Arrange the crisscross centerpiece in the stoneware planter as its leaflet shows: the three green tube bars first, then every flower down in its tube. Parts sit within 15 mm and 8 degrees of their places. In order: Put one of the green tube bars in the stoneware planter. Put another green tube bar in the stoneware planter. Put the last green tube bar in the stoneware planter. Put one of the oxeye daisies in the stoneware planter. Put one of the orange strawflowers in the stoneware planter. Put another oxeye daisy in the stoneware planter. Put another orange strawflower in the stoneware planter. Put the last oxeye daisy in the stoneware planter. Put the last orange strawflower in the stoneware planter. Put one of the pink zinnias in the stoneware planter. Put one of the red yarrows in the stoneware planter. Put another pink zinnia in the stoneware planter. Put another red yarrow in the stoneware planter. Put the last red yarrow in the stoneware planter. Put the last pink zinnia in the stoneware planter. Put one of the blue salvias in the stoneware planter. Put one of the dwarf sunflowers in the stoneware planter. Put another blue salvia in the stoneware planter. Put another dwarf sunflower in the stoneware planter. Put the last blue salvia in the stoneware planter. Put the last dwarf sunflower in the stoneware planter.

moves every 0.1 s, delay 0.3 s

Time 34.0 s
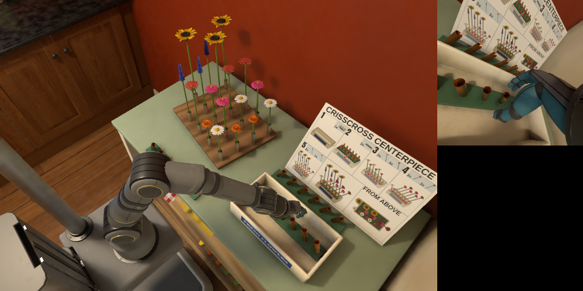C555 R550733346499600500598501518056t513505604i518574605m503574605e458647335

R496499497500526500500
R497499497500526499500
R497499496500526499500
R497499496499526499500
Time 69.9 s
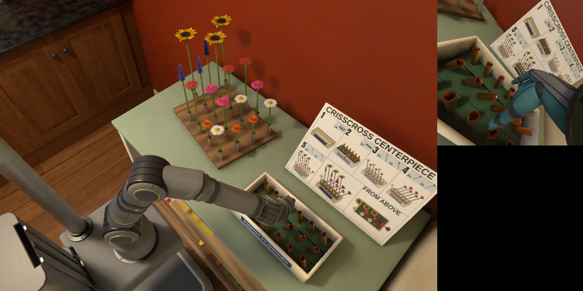C555 R546729346504600494574501568058t513492604i513587604m505536563e457647332

R482487533516498518500t500513500i500488500
R481487534516498519500t500511500i500488500
R481488535516498519500t500505500i500491500
R481488536517498519500t501504499i501492499m501500499
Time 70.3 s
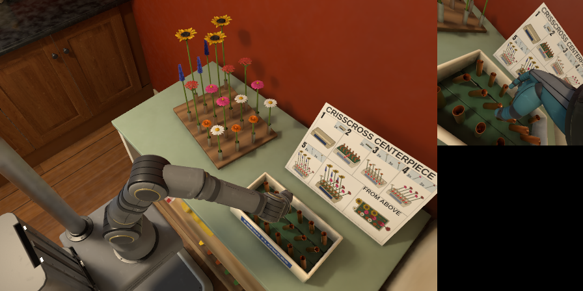C555 R543727353494600504572502569031t513510604i513571605m505536563e458647333

R480489536517499519500t500499500i499499500
R480490536517499519500t500499500i500499500
R479491536517499519500t501511498i501489498m500500499
R478492536517498519500t500501500i500499500m500500501
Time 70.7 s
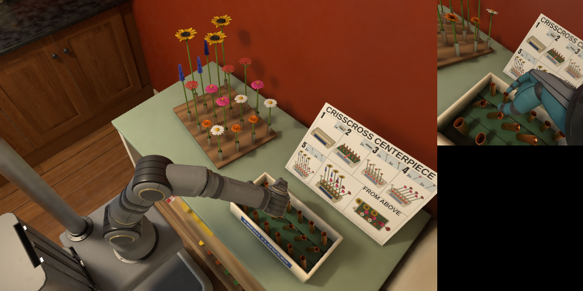C555 R536723364474594520570504571015t513520604i513559605m505536562e460648333

R477493536517498519500t500505499i500496499m499500500
R477494536517498519500t501512496i502488496m500500498
R476494536517499519500t500501500i500499500m500501500
R476495536517499520500t500505499i500496499m500500499
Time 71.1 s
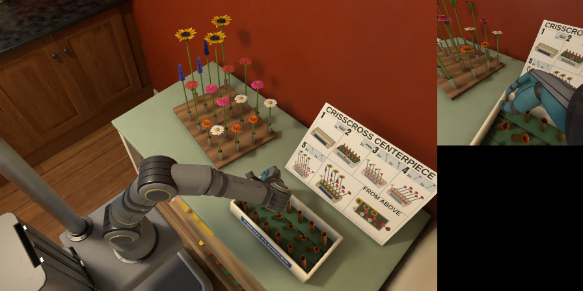C555 R529719376455582536569506573007t513525603i514552604m506536562e462649334

R476495536517499519500t499492503i498509503m500500502
R475496536517498519500m500500501
R474497536517498519500
R474498535517498519500
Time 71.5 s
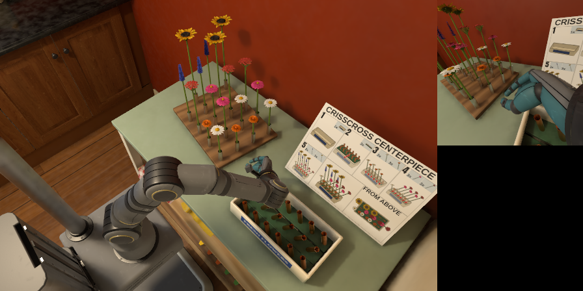C555 R522717386441566547566506575000t514530602i514548603m505537561e465651335

R474499534517498519500
R476500530515499517500i500501500
R479500524512499514500
R485501516508499509500
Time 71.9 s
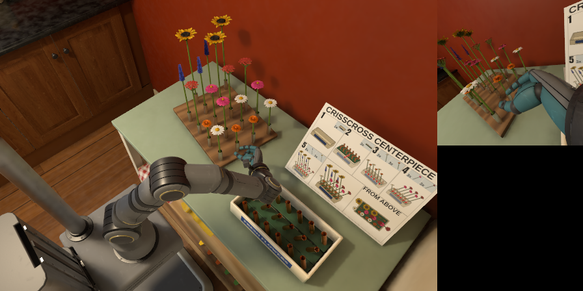C555 R512715399427539556563506577010t513523605i513555606m505537562e468654336

R491500509505499505500
hold
hold
hold
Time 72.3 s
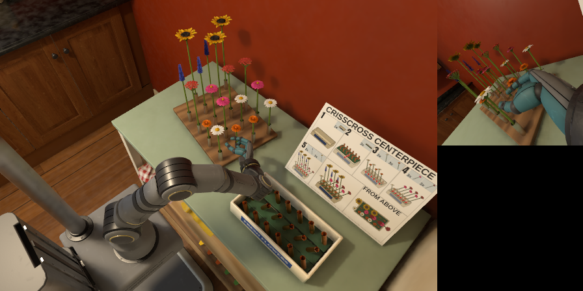C555 R505714408422518559561505579011t513523605i513556606m505537562e471656337

hold
R494501504
R488502509
R483503513
R481503514
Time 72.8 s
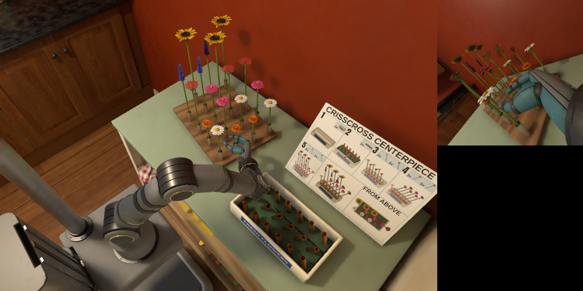C555 R504714409421516560561504579011t513523605i513556606m505537562e471657338

R482503514
R483502512
R488501509
hold
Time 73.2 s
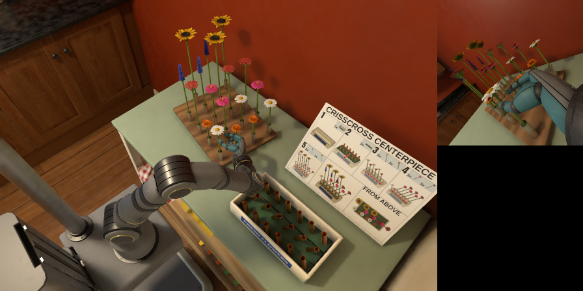C555 R499715413421516560561504579011t513523605i513556606m505537562e470656338

hold
R500500500t500504500i500496500
Rt500506500i500494500
Rt500506500i500494500
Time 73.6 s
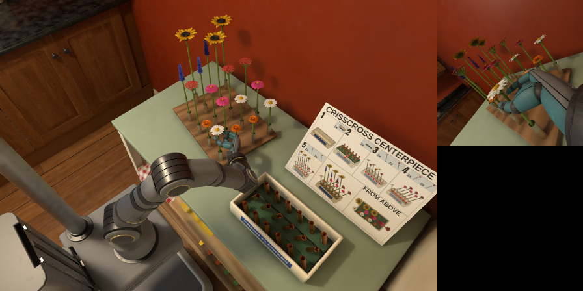C555 R495716415421516560561504579011t513523605i513556606m505537562e468655339

Rt500506500i501494500
Rt500504499i501495499
Rt500505498i501494498m500500498
Rt500502499i500497499m499500500
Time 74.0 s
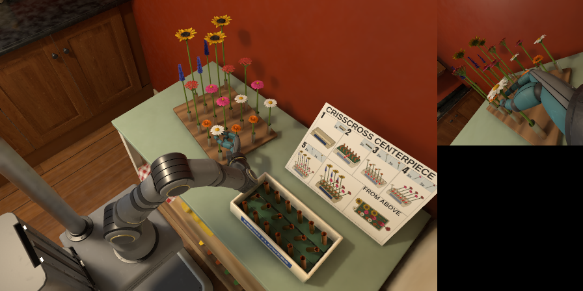C555 R495716415421516560561504579002t513528605i513550606m505537562e468655339

R500495501t500504499i500496499m500500499
R500491501m500500498
R499487502
R499487501m500500497
